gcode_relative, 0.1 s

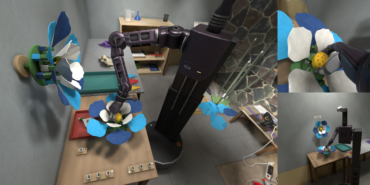R 424 -260 139, 1 0 -100, 100 4 1, 46, tips 12 9 105, 20 68 105, 4 68 105, -9 36 47, -19 35 43. Base. Camera 742 70 809, -61 -37 -70, -60 80 10

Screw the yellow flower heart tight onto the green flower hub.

G91 G1 X-0.5 Y0.0 Z-0.1 A0.1 B0.2 C-11.5 S32.1
M100 (thumb) -0.8 -6.5 1.9
M100 (index) -0.1 3.2 0.5
M100 (middle) 0.0 3.2 0.6
